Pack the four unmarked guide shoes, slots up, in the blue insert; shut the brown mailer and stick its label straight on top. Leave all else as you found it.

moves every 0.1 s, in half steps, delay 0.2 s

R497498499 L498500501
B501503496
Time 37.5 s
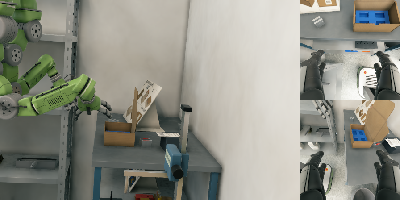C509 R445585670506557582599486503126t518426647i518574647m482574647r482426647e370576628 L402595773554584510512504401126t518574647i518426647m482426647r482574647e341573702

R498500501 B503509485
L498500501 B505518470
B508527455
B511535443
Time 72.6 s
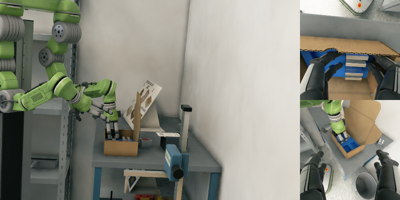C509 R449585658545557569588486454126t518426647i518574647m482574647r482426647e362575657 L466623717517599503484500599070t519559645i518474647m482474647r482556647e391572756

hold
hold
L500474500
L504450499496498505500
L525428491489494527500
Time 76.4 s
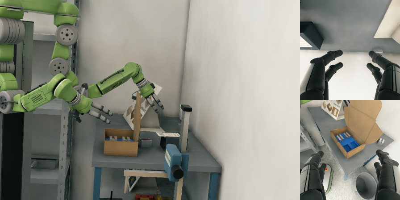C509 R448588658545557569588486454126t518426647i518574647m482574647r482426647e362579657 L520594779561579509485500599064t518555646i518474647m482474647r482554647e415579758

R498558501e500554500 L498558501e500556500
R497556499e498550501 L498554501e500552500
R497548499e500548500 L497548499e500548500
R497534499e503542498 L497534499e503540501
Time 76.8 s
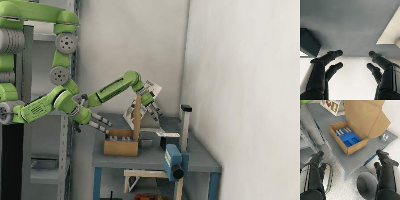C509 R449600658545557569588486454126t518426647i518574647m482574647r482426647e362590657 L520606779561579509485500599064t518555646i518474647m482474647r482554647e414591758

R497518499e502526499 L497516499e503524501
hold
hold
hold
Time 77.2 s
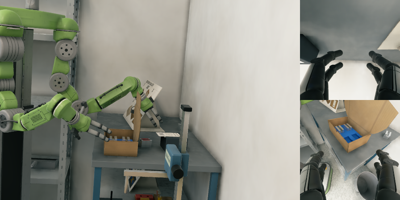C509 R449605658545557569588486454126t518426647i518574647m482574647r482426647e362596657 L520610779561579509485500599064t518555646i518474647m482474647r482554647e415597758

hold
L511502517503494498500t500490500i500481500m500481499r500491499
L529502536507486496500
L546504556509478492500r500492500
L558502570512472490500
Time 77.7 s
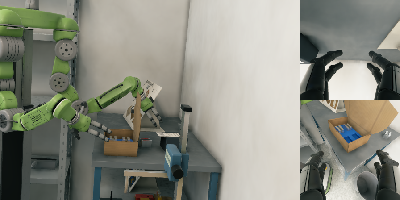C509 R449605658545557569588486454126t518426647i518574647m482574647r482426647e362596657 L522611781561578512482499598067t518550646i518466647m482466647r482550647e417596759

L563504578516468487500m500498500
L564502580516466487500
L563502578516468487500
L563502578517468486500
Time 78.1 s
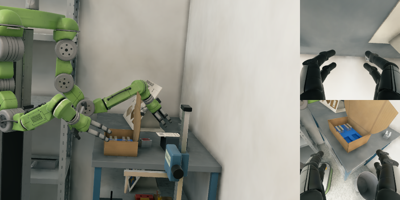C509 R449605658545557569588486454126t518426647i518574647m482574647r482426647e362596657 L534612797562572531463492592073t518545646i518455647m482455646r482545647e427594761

L563502578517468486500
L565502577517468486500
L564502575516470487500
L558502570514472488500
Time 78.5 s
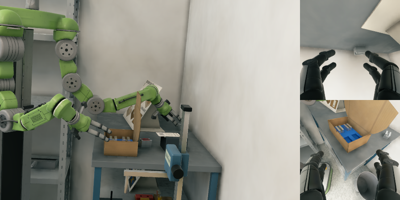C509 R449605658545557569588486454126t518426647i518574647m482574647r482426647e362596657 L548613814558562552442487580073t518545646i518455647m482455646r482545647e440589764

L545500554512478490500
L527498535509484492500
L513496516
hold
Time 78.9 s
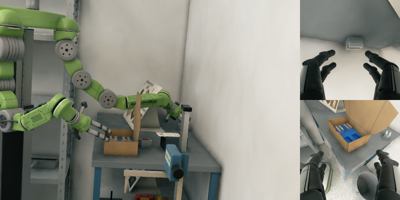C509 R449605658545557569588486454126t518426647i518574647m482574647r482426647e362596657 L560614828551553568428484567073t518545646i518455647m482455646r482545647e453580768

L497496499
hold
hold
hold
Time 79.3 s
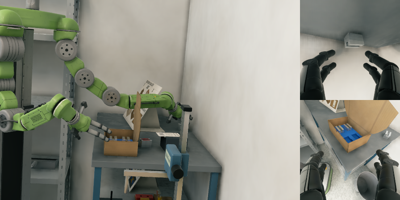C509 R449605658545557569588486454126t518426647i518574647m482574647r482426647e362596657 L561613829550552569426485565073t518545646i518455647m482455646r482545647e454579768

L501502516
L505504533
L508508545
L508514545500502500500
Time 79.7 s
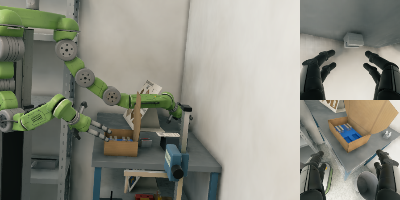C509 R449605658545557569588486454126t518426647i518574647m482574647r482426647e362596657 L562614832550552569426485565073t518545646i518455647m482455646r482545647e455577770

L504524531
L500530512
L498530501
L497524499
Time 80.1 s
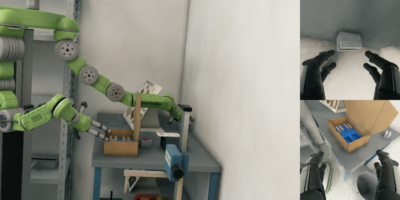C509 R449605658545557569588486454126t518426647i518574647m482574647r482426647e362596657 L563620839551552569426485566073t518545646i518455647m482455646r482545647e459573773

L494514499
hold
hold
L497498499
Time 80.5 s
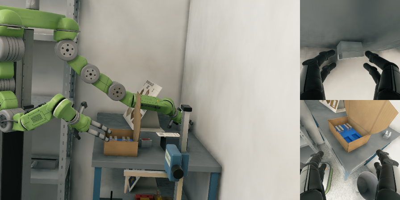C509 R449605658545557569588486454126t518426647i518574647m482574647r482426647e362596657 L563623839551552569426485566073t518545646i518455647m482455646r482545647e459572774

Lt500497500i500503500m500503500r500498500
Lt500491500i500508500m500509500r500492500
Lt500488500i500512500m500512500r500488500
Lt500488500i500512500m500512500r500488500
Lt501500500i500501500m500502500r500497500
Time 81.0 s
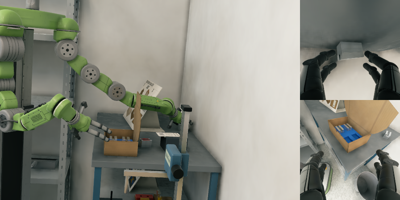C509 R449605658545557569588486454126t518426647i518574647m482574647r482426647e362596657 L563624839551552569426485566064t518539646i518460647m482460646r482541647e460572774

Lt500490498i500517497m500513497r500487497
Lt500479494i500534490m500527491r500473491
Lt500471490i500543484m500537485r500463485
Lt500473491i500538486m500526489r500474489
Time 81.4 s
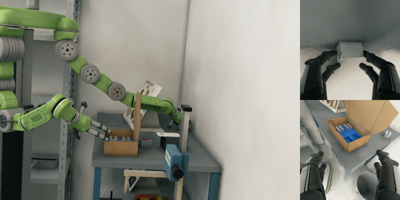C509 R449605658545557569588486454126t518426647i518574647m482574647r482426647e362596657 L563624839551552569426485566053t518534646i518465646m482472645r482529646e460572774

Lt500470491i500541485m500515495r500485495
Lt500474494i500536489m500504501r500496501
Lt500478495i500532491m500501502r500499502
Lt500482496i500527493m500497502r500503502
Lt500487497i500522495m500492503r500508502
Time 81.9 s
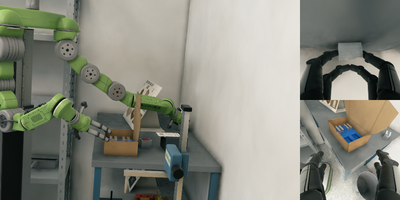C509 R449605658545557569588486454126t518426647i518574647m482574647r482426647e362596657 L563623839551552569426485566050t519531646i518465646m482494639r482506640e460572774

Lt500490498i500517497m500488504r500512503
L496496498t500492499i500514498m500487504r500513504
Lt500492499i500513499m500490503r500510503
Lt500490498i501516497m500497500r500503501
Lt500487497i501520496m500505498r500495498
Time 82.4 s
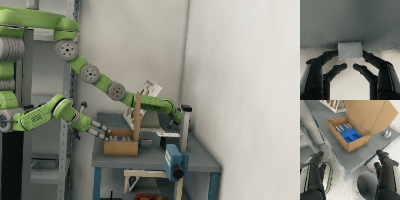C509 R449605658545557569588486454126t518426647i518574647m482574647r482426647e362596657 L563623839551552569426485566051t519532647i518465647m482483644r482517644e460572774

Lt500485496i501523494m500508497r500492497
Lt500484496i501524494m500508497r500492497
L496488493t500485497i501523495m500504499r500496499
L493472483t500486497i501521495m500500501r500500501
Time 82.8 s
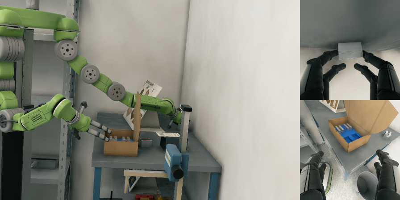C509 R449605658545557569588486454126t518426647i518574647m482574647r482426647e362596657 L563623839551552569426485566051t519532647i518465647m482485643r482516643e459572774

L488458467500502500500t500488498i501520496m500497502r500503502
L480454448500508500500t500489498i501518497m500495502r500505502
L471462433502518499500t500490498i501516497m500495501r500505501
L464474423502528499500t499491498i501515497m500495501r500505501
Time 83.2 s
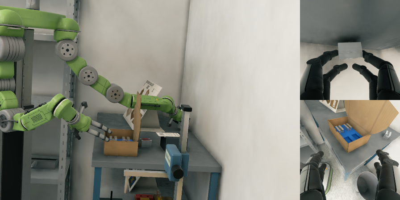C509 R449605658545557569588486454126t518426647i518574647m482574647r482426647e362596657 L562618834552552568427485567051t519532647i518465647m482486643r482515643e454579770

L458488418500534500500t499492498i501514497m500496501r500504501
L455492417500536500500t500491498i501516497m500499500r500501500
L447496420502536499500t500489498i501519496m500502499r500498499
L442496423502534499500t500487497i501521495m500505498r500495498
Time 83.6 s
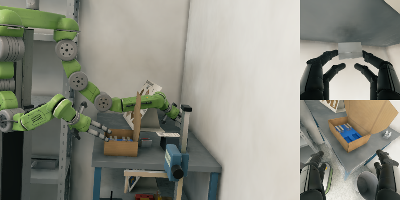C509 R449605658545557569588486454126t518426647i518574647m482574647r482426647e362596657 L555614818564552556443485580051t518532647i518465647m482480644r482520645e438590764

L437498426500532500500i501521495
Re502498499 L435498430500532500500i501520495e419534482
L432500432500532500500i501520495m500501500r500499500
L432500432499532498500t500488498i501519496m500499501r500501501
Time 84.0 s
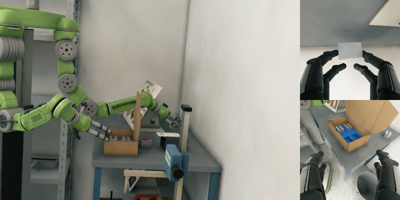C509 R449605658545557569588486454126t518426647i518574647m482574647r482426647e362596657 L543614801576552539463484592051t518532647i518465647m482484643r482516643e420598760

L432500432499532498500t500489498i501518496r500502501
L432500432500532500500i501518497m500498501
L433504434500532500500t500490498i501517497m500498501r500502501
L436510439500530500500i501516497m500497501r500503501
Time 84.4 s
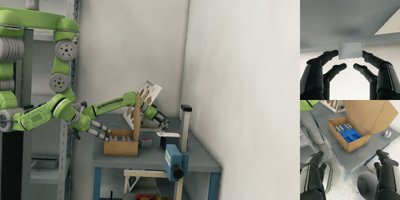C509 R449605658545557569588486454126t518426647i518574647m482574647r482426647e362596657 L529614787583552521485484598051t518532647i518465647m482484643r482517644e403601756

L447520456499522498500t500491498i502515497
L466528477i502515497m500498500
L481528493500504500500i502515497
Lt500490498i502517497m500501500r500499500
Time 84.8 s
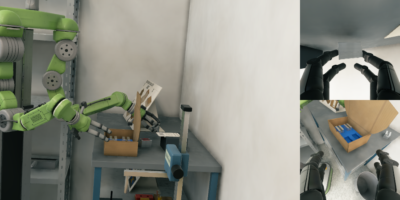C509 R449605658545557569588486454126t518426647i518574647m482574647r482426647e362596657 L517617775585552506502484599051t518532647i518465647m482481644r482519644e390602753

Lt500489497i502518496r500498499
Li502518496m500502499
Li502518496
L497504499t500489498i502518496
